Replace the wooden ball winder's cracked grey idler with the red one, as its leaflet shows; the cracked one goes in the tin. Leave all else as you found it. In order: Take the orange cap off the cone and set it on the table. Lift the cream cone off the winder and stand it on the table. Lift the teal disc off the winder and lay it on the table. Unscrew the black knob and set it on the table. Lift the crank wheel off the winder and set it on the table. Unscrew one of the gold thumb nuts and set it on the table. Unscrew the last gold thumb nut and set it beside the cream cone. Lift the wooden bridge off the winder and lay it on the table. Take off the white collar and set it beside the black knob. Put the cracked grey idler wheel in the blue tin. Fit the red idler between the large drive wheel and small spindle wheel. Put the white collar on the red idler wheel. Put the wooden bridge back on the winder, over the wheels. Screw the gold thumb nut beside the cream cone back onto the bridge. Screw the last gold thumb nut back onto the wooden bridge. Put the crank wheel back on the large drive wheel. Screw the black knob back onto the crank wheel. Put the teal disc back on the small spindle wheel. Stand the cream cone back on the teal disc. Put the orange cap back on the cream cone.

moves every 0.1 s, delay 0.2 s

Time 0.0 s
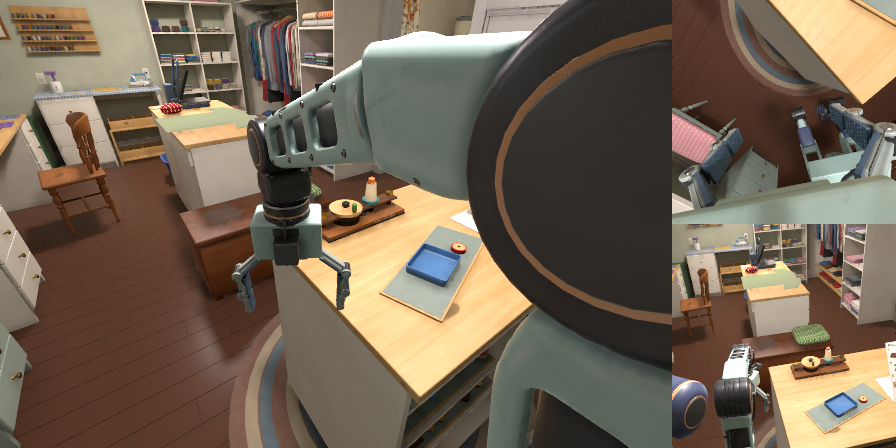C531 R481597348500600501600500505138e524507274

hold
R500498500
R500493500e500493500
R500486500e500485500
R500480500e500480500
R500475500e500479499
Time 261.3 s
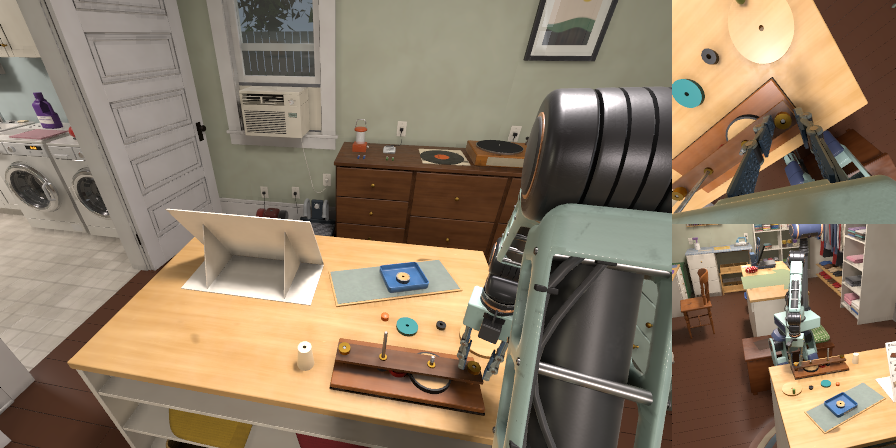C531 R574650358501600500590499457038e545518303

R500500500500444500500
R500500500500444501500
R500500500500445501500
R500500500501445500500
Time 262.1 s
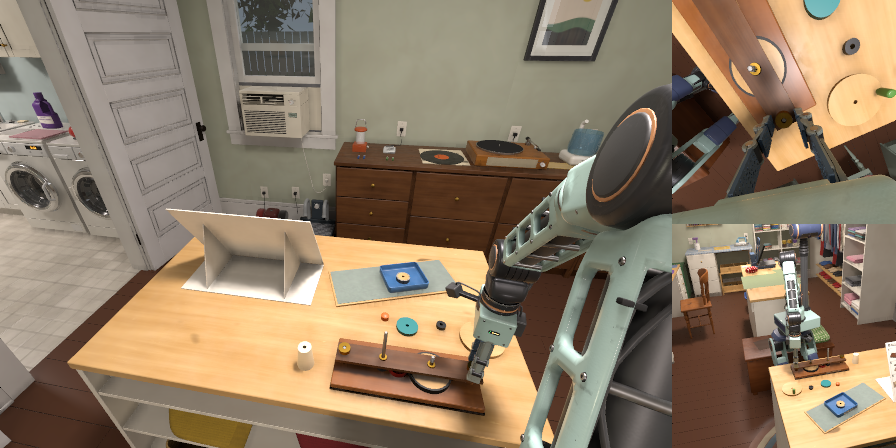C531 R574650358501600500529499596038e556518299

R499500500500446500500
R499500500500460500500
R500500500501476500476
R500500500501489501500
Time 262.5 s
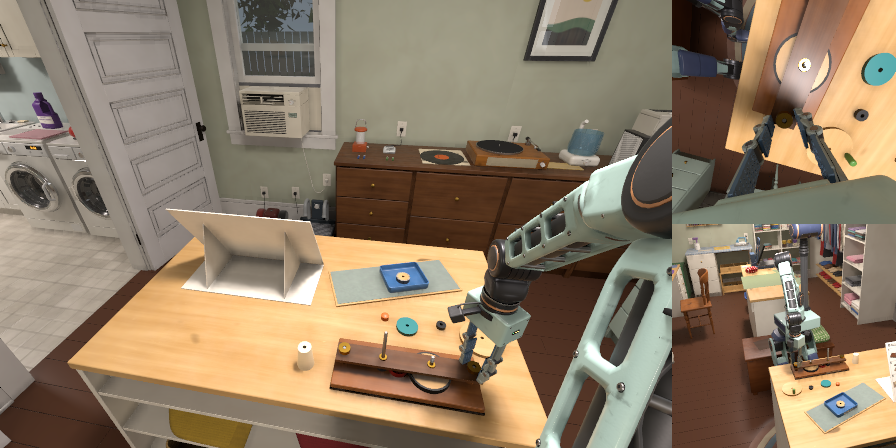C531 R574650358500600500449501586038e562519296

hold
R501500500500500500500
hold
hold
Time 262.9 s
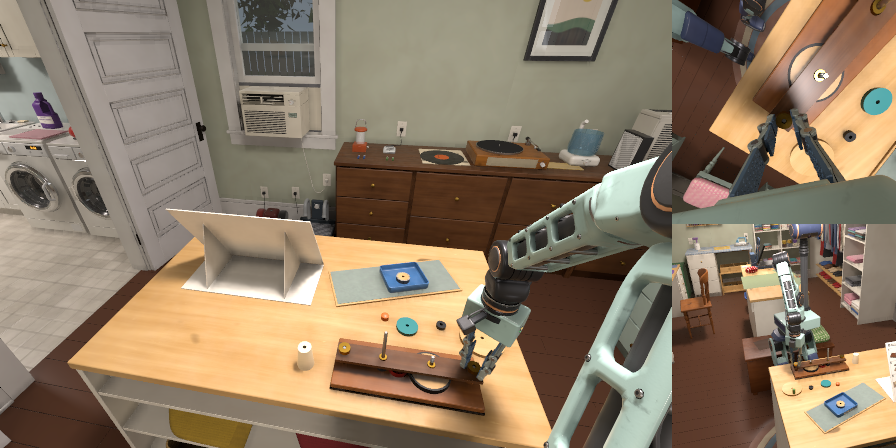C531 R574650358500600500431499572025e564519295

hold
hold
R500500500500512500500
R500500500499525500500
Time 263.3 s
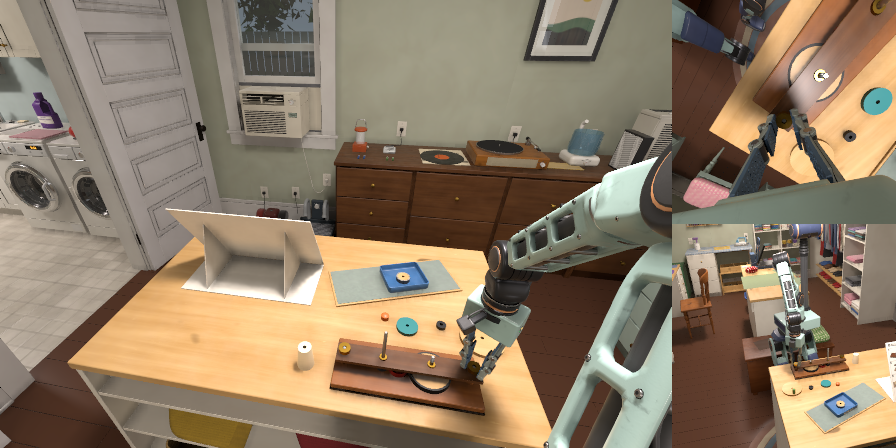C531 R574650358500600500431500572025e564519295

R501500500499539500500
R501500500499550499500
R501500500499556499500
R501500500499557499500
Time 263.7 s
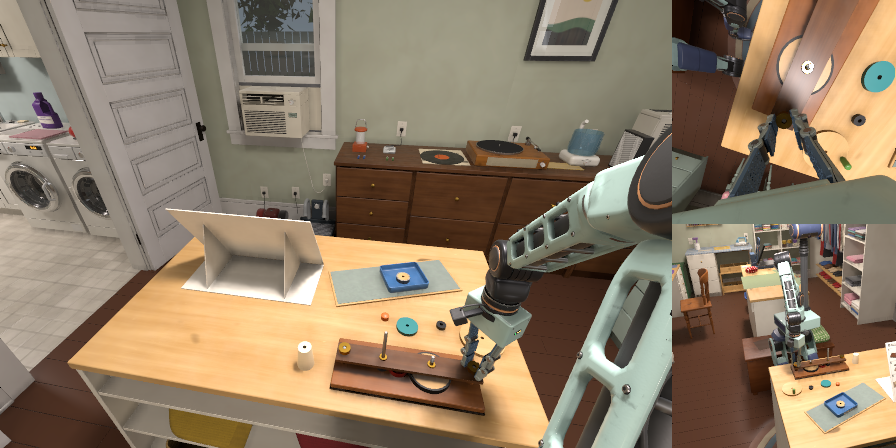C531 R574650358500600501469499595025e560519297

R501500500499557499500
R501500500499557500500
R501500499499555500500
R501500499499555500500
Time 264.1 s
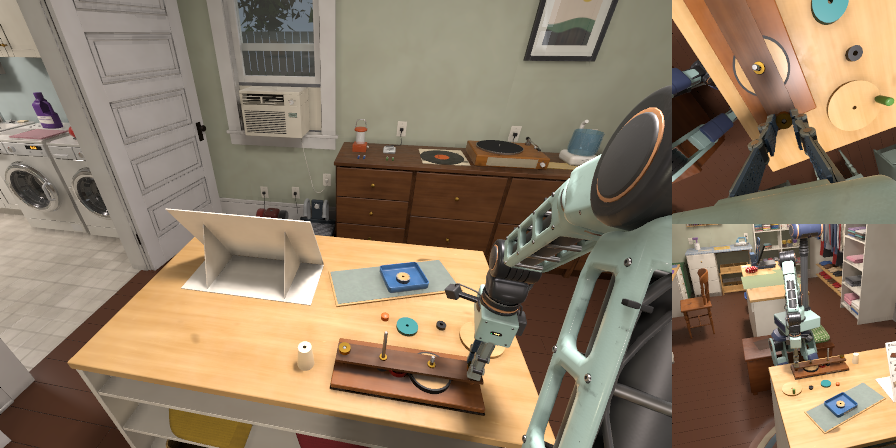C531 R574650358500600501543499590025e555518299

R501500499499556500500
R502500499499556500500
R502500499499557500500
R502500499499556500500
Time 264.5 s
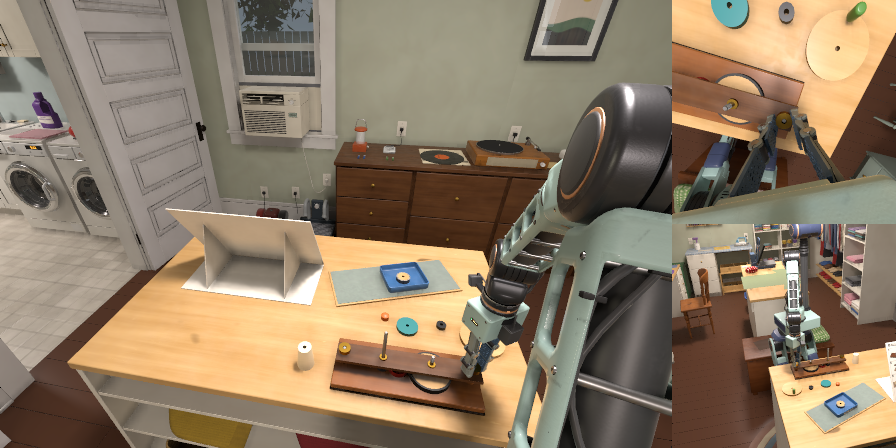C531 R574650358500600501596499528025e550518301

R502500499499555500500
R502500499499556500500
R502500499499557500500
R502500499500556500500
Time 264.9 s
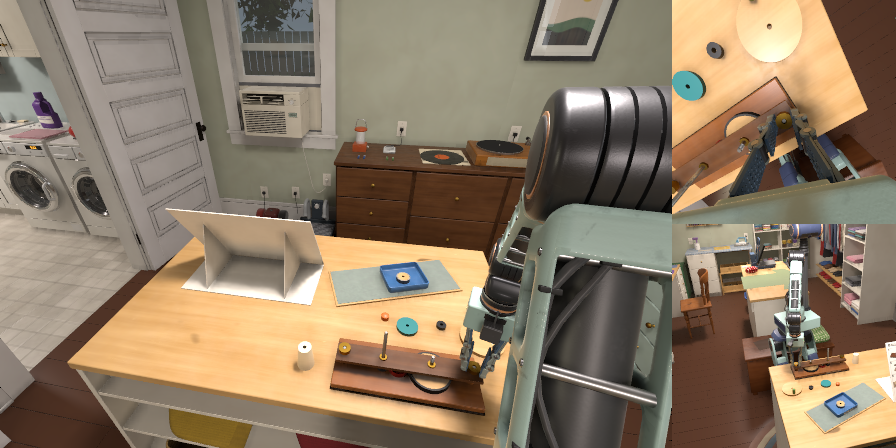C531 R574650358501600501584500445025e544518304

R502500499500557500500
R502500499499556500500
R502500499499557499500
R502500499499556499500
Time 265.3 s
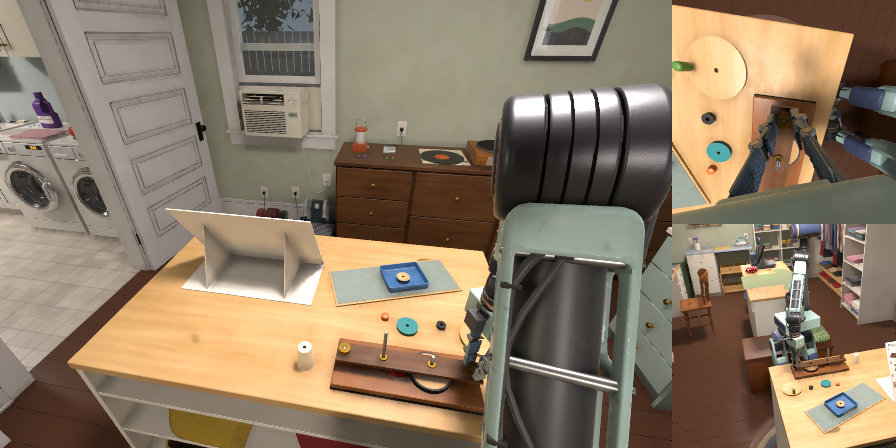C531 R574650358500600501513501401025e539519306

R502500499499556499500
R502500500499556499500
R502500500499556499500
R503500500500554499500
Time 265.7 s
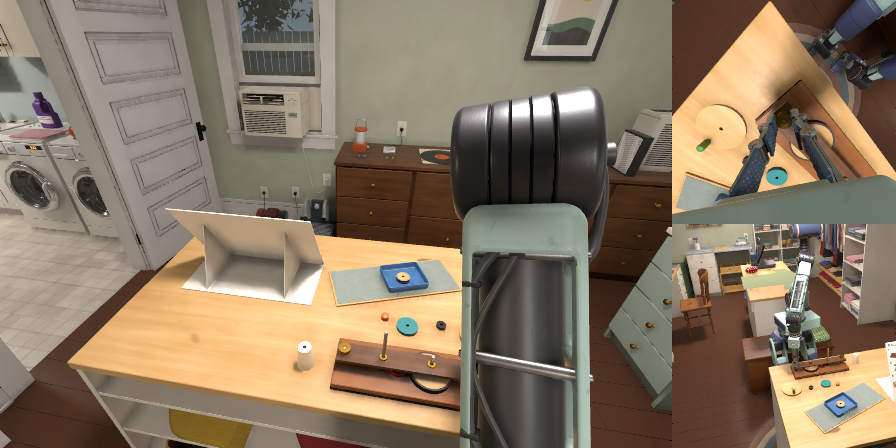C531 R574650358500600501433500425025e532520309

R503500500500541499500
R503500500500524499513
R503500500500512499500
hold
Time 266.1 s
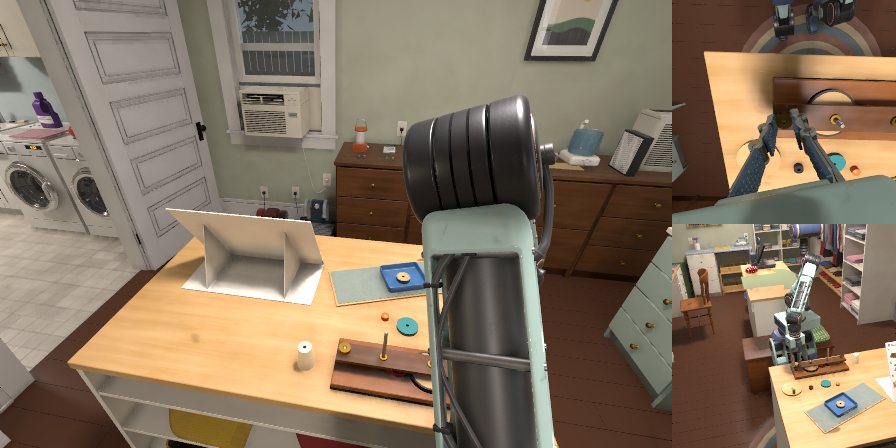C531 R573650358500600501400500496025e525523313

hold
R499500500499497500500
R499500500499488500500
R500500500500476500500
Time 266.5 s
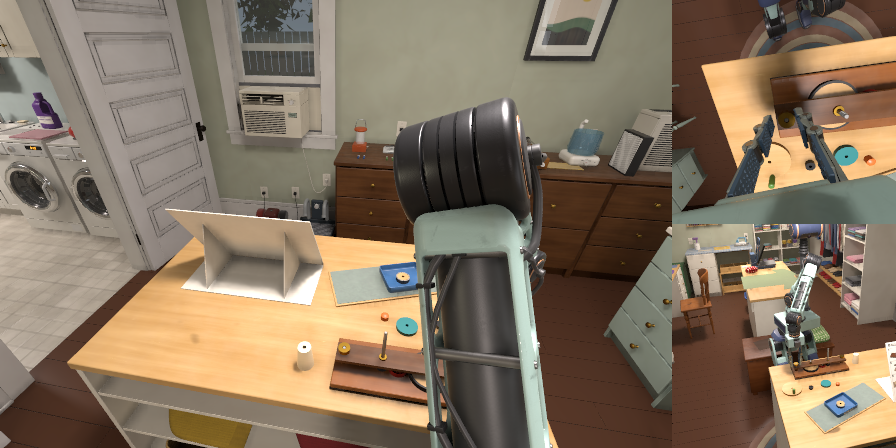C531 R574650358500600501400500502038e524523313

R500500500500463500500
R500500499500453500500
R499500500500448501500
R500500500500447501500
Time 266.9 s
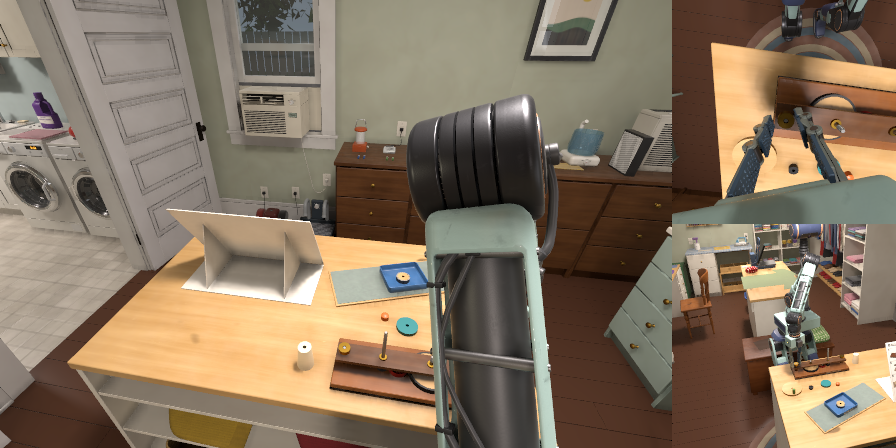C531 R574650358501600500409501460038e529521311

R500500500500448500500
R500500500500449500500
R499500500500448501500
R500500500500449501500
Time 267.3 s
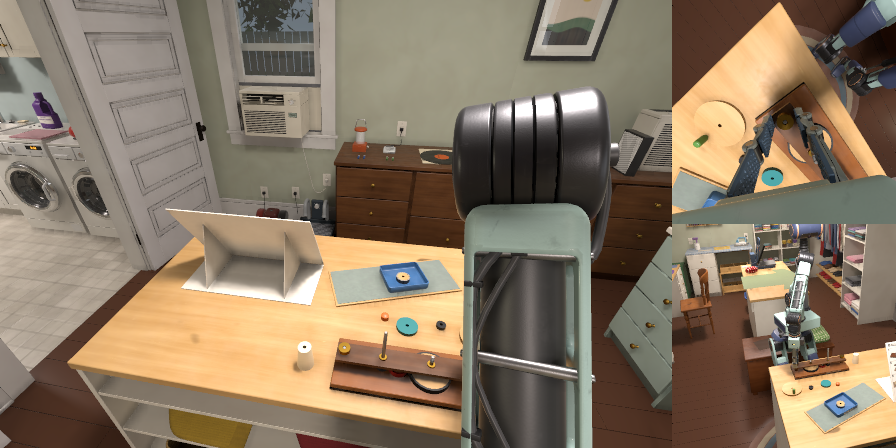C531 R574650358501600500466500406038e536519308

R500500500500448500500
R499500500500448500500
R499500500500448500500
R500500500500448501500
